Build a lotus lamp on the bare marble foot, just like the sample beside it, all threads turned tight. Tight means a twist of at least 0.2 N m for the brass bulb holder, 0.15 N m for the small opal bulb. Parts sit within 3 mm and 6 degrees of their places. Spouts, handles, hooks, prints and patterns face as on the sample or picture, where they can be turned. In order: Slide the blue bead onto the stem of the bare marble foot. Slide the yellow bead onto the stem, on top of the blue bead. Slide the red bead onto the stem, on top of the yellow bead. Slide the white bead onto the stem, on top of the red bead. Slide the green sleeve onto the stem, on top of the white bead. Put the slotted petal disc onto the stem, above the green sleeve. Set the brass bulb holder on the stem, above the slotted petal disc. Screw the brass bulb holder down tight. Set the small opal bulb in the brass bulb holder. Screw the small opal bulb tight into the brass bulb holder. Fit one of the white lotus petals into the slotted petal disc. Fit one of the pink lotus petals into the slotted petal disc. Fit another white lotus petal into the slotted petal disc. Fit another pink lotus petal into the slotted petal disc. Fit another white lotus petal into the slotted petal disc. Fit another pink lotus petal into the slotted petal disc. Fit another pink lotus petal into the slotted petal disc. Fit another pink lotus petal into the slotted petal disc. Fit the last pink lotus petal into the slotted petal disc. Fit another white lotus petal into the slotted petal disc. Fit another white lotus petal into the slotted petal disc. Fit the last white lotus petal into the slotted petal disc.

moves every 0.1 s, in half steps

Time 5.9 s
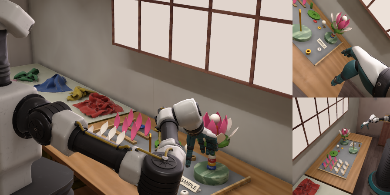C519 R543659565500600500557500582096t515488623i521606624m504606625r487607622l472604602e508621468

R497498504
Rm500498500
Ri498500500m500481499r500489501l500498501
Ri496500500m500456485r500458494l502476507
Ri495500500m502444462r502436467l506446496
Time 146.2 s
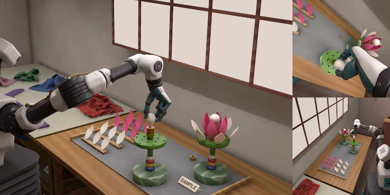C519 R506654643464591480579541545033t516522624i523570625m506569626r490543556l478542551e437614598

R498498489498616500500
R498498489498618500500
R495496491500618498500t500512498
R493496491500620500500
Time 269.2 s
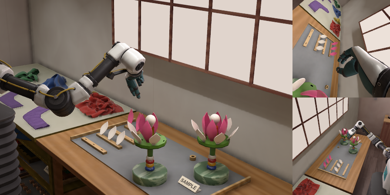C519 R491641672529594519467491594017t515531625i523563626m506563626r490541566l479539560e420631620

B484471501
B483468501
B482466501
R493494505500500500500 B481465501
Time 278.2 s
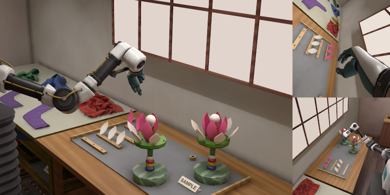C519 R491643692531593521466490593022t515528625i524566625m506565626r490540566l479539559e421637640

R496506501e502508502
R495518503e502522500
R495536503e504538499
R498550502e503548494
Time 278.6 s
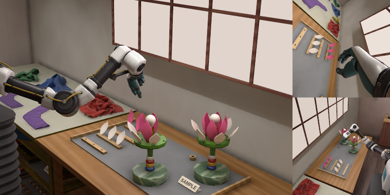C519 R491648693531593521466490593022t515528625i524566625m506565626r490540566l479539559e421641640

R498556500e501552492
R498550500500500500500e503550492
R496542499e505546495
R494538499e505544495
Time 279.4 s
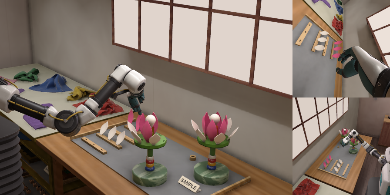C519 R492668693530593521466490593022t515528625i524566625m506565626r490540566l479539559e422660637

R496532499e507542491
R496520499e507536493
hold
R494496499
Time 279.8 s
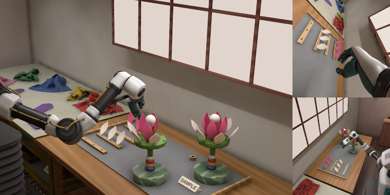C519 R492673693530593521466490593022t515528625i524566625m506565626r490540566l479539559e423667635

hold
hold
hold
hold
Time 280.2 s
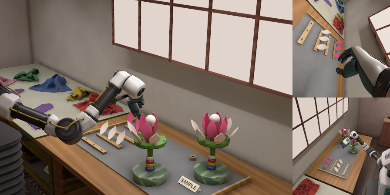C519 R491672692530593521466490593022t515528625i524566625m506565626r490540566l479539559e423667635

R502502514500508502500
R505506531499518504500
R511512558497530506500
R516518577497540508500
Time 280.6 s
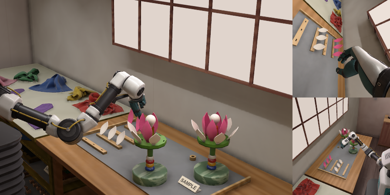C519 R493674698530594517476490597022t515528625i524566625m506565626r490540566l479539559e424670641

R518520590496548510500
R520522592496554510500
R518520590499554508500
R516520590499554508500
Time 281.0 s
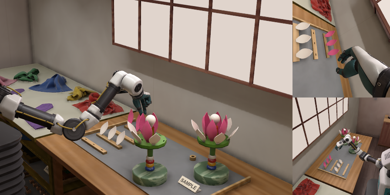C519 R497679715527596506510491599022t515528625i524566625m506565626r490540566l479539559e423676662

R514522587499554506500
R514522589497556506500
R514524589497556506500
R514522591497558506500
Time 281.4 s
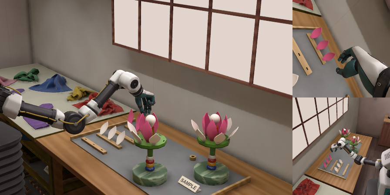C519 R501684732522598496546494589022t515528625i524566625m506565626r490540566l479539559e417676684

R510524587497558504500
R508522576498554502500
R504516553496542499500
R501508531496528499500
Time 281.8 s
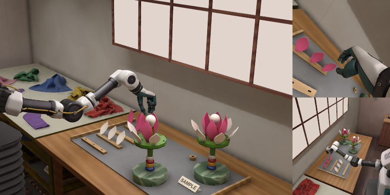C519 R503689746516598487574497568022t515528625i524566625m506565626r490540566l479539559e412669701

R500504510498514500500
R499502504500506500500
hold
R496496499
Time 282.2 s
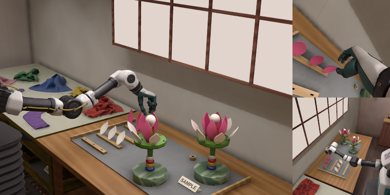C519 R503689748515598485578497562022t515528625i524566625m506565626r490540566l479539559e411667703

hold
hold
hold
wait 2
R498496498
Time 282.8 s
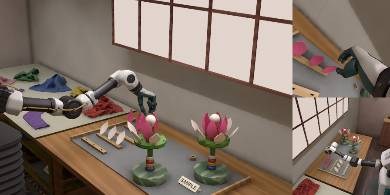C519 R503690748515598485578497562022t515528625i524566625m506565626r490540566l479539559e411667703

hold
hold
hold
R496508497t500507500i500495500m500494500
R499520496
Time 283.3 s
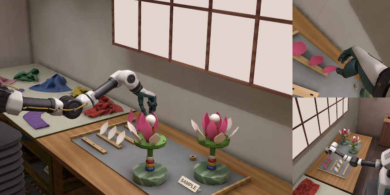C519 R503690748515598485578497562021t515529625i524565625m506564626r490540566l479539559e411667703

R501536492t500507500i500495500m500494500
R504540490t500506500i500495500m500494500
R501540492t500505500i500495500m500494500
R501530494t500505500i500495500m500494500
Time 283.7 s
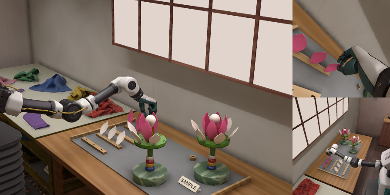C519 R504698746515598485578497562005t515537625i524558626m506556626r490540566l479539559e411671701

Rt500506499i500495500m500494499
R496504497t500501499i500495500
R496498499t500503499i499498500m500498499
Rt501507498i499499499m500497498r500500498l500500499
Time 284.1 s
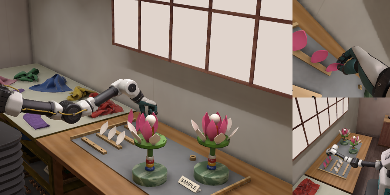C519 R504700746515598486578497563000t515538625i524553626m507552626r490540566l479539559e411672701

Rr500500497l501500498
R498490500l501500497
R498474500t500505499m499497499r500500497
R498462502
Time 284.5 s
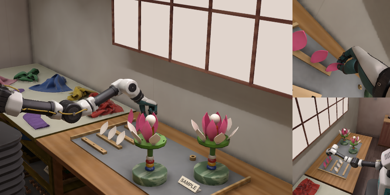C519 R505699746515598485578498563000t515540625i524554625m507553626r491540563l479539557e411671701

R498456502r499501498l500501499
R496466501
R496478499
R496490499
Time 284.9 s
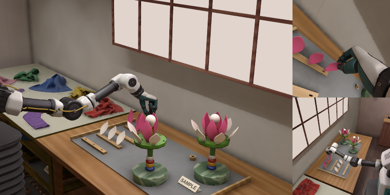C519 R505693746515598485578497562000t515540625i524555625m506553626r490541561l479540556e412668702

hold
hold
hold
R501488484500502498500
R508478465498504498500
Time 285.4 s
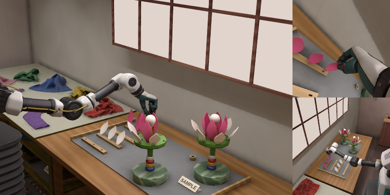C519 R505693745515598485578497562000t515540625i524555625m506553626r490541561l479540556e412668701

R514466435498508498500
R519454416498508498500
R520448402499510496500
R520444398499510496500
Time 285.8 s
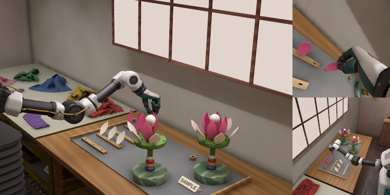C519 R509685730516597484581496558000t515540625i524555625m506553626r490541561l479540556e416670694

R521446396499512496500
R521444394501510494500
R519444394501510494500
R517444393499510494500
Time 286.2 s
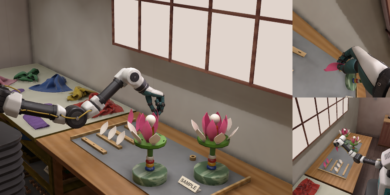C519 R514675710519597483585493552000t515540625i524555625m506553626r490541561l479540556e421671682

R517444395499512494500
R516444397499510494500
R517444395499510494500
R515444393499510492500
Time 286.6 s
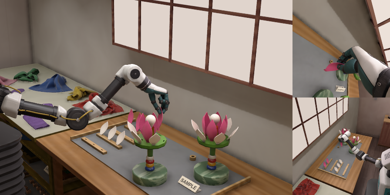C519 R518665689521596481588490546000t515540625i524555625m506553626r490541561l479540556e425667670

R513446393501512492500
R513446393502512490500
R509450392501512492500
R505456393499510494500t499505498r500500499l500500499
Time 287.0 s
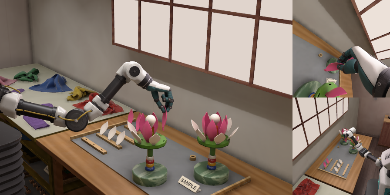C519 R521655668525595480591484539000t515540625i524555625m506553626r490541561l479540556e427663657

R495470402498510498500
R487482415499510504500
R482494436501508508500
R481500452500506510500
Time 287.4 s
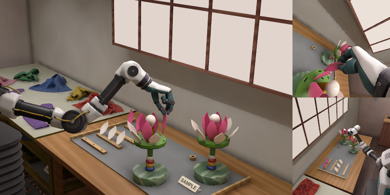C519 R520652651522595478593486533000t515540625i524555625m506553626r490541561l478540555e427661645

R482502471500504510500
R485502481502504511500
R487500490
R491500494501502504500
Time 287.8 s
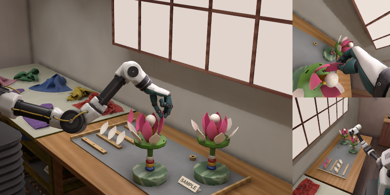C519 R517653646516596478595491530000t515540625i524555625m506553626r490541561l478540555e427659642

hold
R496496499
hold
hold
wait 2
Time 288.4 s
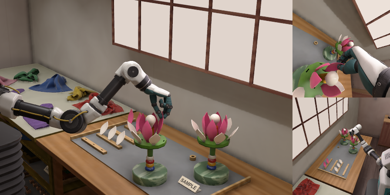C519 R517653646515597478595492530000t515540625i524555625m506553626r490541561l478540555e427659642

hold
R496496501
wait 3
R496500501503500496500
R496504501503498492500
R496506499
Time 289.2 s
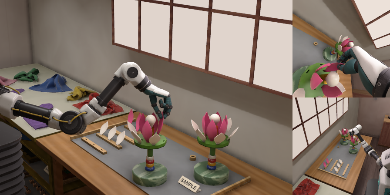C519 R517654646517596480595490530000t515540625i524555625m506553626r490541561l478540555e426661639

R496508499501500496500m500496498
R494510501
R494512501
R494514499
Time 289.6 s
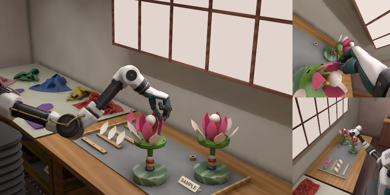C519 R517656646519596480595488530000t515541624i524555625m506553626r490541561l478540555e425662635

R494516499
R496514499
R496510499
hold
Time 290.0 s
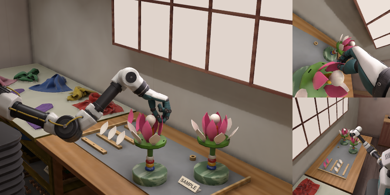C519 R516658646519596480595488530000t514541624i524555625m506553626r490541561l478540555e424663632

hold
hold
R498504500t500508497i499496498m499494497
Rt501513495i499494498m499491496r500501499l500501499
R498506500t501516494i499493497m499490495r500501498l500501498
